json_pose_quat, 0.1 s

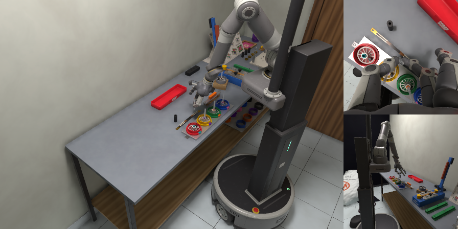R 330 348 925, 25 24 -94, 81 -58 7, 3, tips 0 -15 175, 30 96 176, 0 12 177, -30 98 175. Base. Camera -777 1211 1949, 66 -41 -62, -53 -85 0
{"arm": {"position": [0.330, 0.348, 0.925], "rotation": [0.048, -0.872, -0.456, -0.171], "gripper": 0.003, "thumb": [0.000, -0.015, 0.175], "index": [0.030, 0.096, 0.176], "middle": [0.000, 0.012, 0.177], "ring": [-0.030, 0.098, 0.175]}, "base": [0.000, 0.000, 0.000]}

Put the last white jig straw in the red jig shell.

{"arm": {"position": [0.280, 0.383, 0.924], "rotation": [0.065, -0.834, -0.522, -0.165], "gripper": 0.000, "thumb": [0.000, -0.006, 0.172], "index": [0.030, 0.095, 0.176], "middle": [0.000, -0.001, 0.172], "ring": [-0.030, 0.098, 0.176]}}
